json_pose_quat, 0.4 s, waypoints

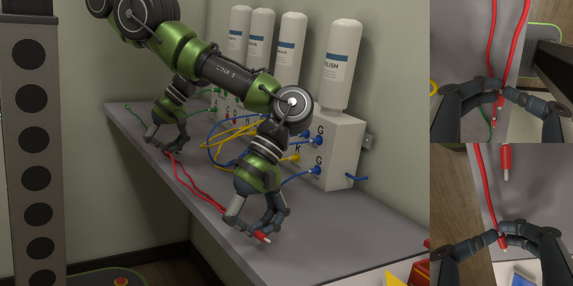R 213 -523 29, 4 -12 -99, 100 2 3, 3, tips 0 -13 129, 12 4 131, -12 12 131. L 208 -85 29, 4 12 -99, -100 3 -3, 2, tips 0 10 128, 12 -7 130, -12 -12 130. Base. Camera -188 -1060 436, 46 82 -34, 89 -46 9
{"right": {"position": [0.213, -0.523, 0.029], "rotation": [0.056, 0.701, 0.711, -0.031], "gripper": 0.003, "thumb": [0.000, -0.013, 0.129], "index": [0.012, 0.004, 0.131], "middle": [-0.012, 0.012, 0.131]}, "left": {"position": [0.208, -0.085, 0.029], "rotation": [0.056, -0.696, 0.716, 0.030], "gripper": 0.002, "thumb": [0.000, 0.010, 0.128], "index": [0.012, -0.007, 0.130], "middle": [-0.012, -0.012, 0.130]}, "base": [0.000, 0.000, 0.000]}

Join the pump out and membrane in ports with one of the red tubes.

{"right": {"position": [0.234, -0.491, 0.093], "rotation": [0.067, 0.659, 0.749, -0.024], "gripper": 0.000, "thumb": [0.000, -0.007, 0.126], "index": [0.012, -0.001, 0.128], "middle": [-0.012, 0.007, 0.128]}, "left": {"position": [0.232, -0.057, 0.081], "rotation": [0.099, -0.627, 0.772, -0.031], "gripper": 0.000, "thumb": [0.000, 0.006, 0.126], "index": [0.012, -0.003, 0.128], "middle": [-0.012, -0.007, 0.128]}}
